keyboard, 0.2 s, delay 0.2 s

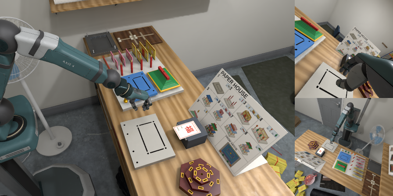R -26 745 662, 0 100 0, 98 0 19, 22, tips 15 29 124, 24 65 125, 6 65 125. Base. Camera 928, 1 72 70, 100 -1 0

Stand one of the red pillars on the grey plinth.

> w1 q1 B 25 1 7.0
